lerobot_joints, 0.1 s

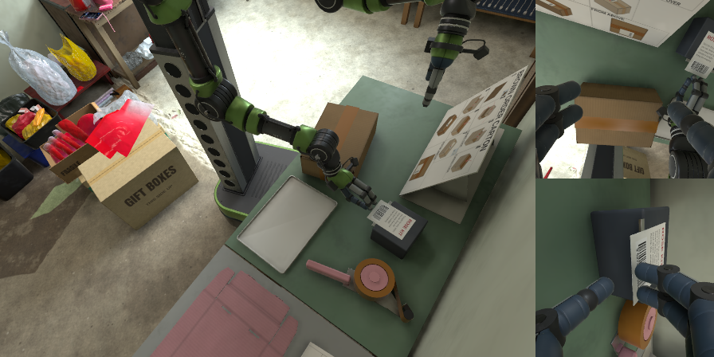R joints 4 -2 84 -7 -62 17, 589 -298 80, 82 -28 -50, 48 -14 87, 19, tips 0 -19 145, 12 18 147, -12 18 146. L joints -20 48 63 41 -96 118, 672 -79 364, -3 -4 -100, -4 -100 4, 76, tips 0 48 146, 12 -47 147, -12 -45 147. Torso joints 733. Base. Camera 624 -788 1007, -33 44 -84, 91 37 -16
{"right_j1.pos": 3.6, "right_j2.pos": -2.2, "right_j3.pos": 84.0, "right_j4.pos": -7.0, "right_j5.pos": -62.5, "right_j6.pos": 16.8, "right_grip.pos": 15, "right_thumb_x.pos": 0.0, "right_thumb_y.pos": -18.5, "right_thumb_z.pos": 145.3, "right_index_x.pos": 11.5, "right_index_y.pos": 17.5, "right_index_z.pos": 146.5, "right_middle_x.pos": -11.5, "right_middle_y.pos": 17.7, "right_middle_z.pos": 146.4, "left_j1.pos": -20.3, "left_j2.pos": 48.5, "left_j3.pos": 63.2, "left_j4.pos": 40.5, "left_j5.pos": -95.9, "left_j6.pos": 118.4, "left_grip.pos": 61, "left_thumb_x.pos": 0.0, "left_thumb_y.pos": 47.6, "left_thumb_z.pos": 145.6, "left_index_x.pos": 11.5, "left_index_y.pos": -46.6, "left_index_z.pos": 147.1, "left_middle_x.pos": -11.5, "left_middle_y.pos": -45.4, "left_middle_z.pos": 146.9, "t1.pos": 732.7, "forward.pos": 0.0, "left.pos": 0.0, "turn_left.pos": 0.0}

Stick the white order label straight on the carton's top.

{"right_j1.pos": 3.5, "right_j2.pos": -2.3, "right_j3.pos": 83.9, "right_j4.pos": -6.1, "right_j5.pos": -61.6, "right_j6.pos": 17.8, "right_grip.pos": 15, "right_thumb_x.pos": 0.0, "right_thumb_y.pos": -18.8, "right_thumb_z.pos": 145.3, "right_index_x.pos": 11.5, "right_index_y.pos": 17.8, "right_index_z.pos": 146.6, "right_middle_x.pos": -11.5, "right_middle_y.pos": 17.6, "right_middle_z.pos": 146.5, "left_j1.pos": -20.3, "left_j2.pos": 48.5, "left_j3.pos": 63.2, "left_j4.pos": 40.5, "left_j5.pos": -95.9, "left_j6.pos": 118.4, "left_grip.pos": 61, "left_thumb_x.pos": 0.0, "left_thumb_y.pos": 47.7, "left_thumb_z.pos": 145.8, "left_index_x.pos": 11.5, "left_index_y.pos": -46.4, "left_index_z.pos": 147.1, "left_middle_x.pos": -11.5, "left_middle_y.pos": -45.7, "left_middle_z.pos": 146.9, "t1.pos": 732.7, "forward.pos": 0.1, "left.pos": -0.1, "turn_left.pos": 0.0}
